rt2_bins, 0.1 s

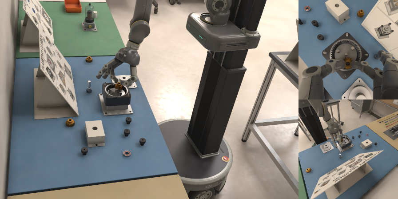R 560 85 109, 38 26 -89, 62 -78 4, 13, tips 0 -20 158, 30 95 176, 0 17 161, -30 95 176. Base. Camera 1038 1364 1044, -37 -72 -59, -92 37 12

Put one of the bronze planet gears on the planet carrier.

0 128 128 126 128 128 128 255 128 128 128 128 128 128 128 128 128 128 128 128 128 128 128
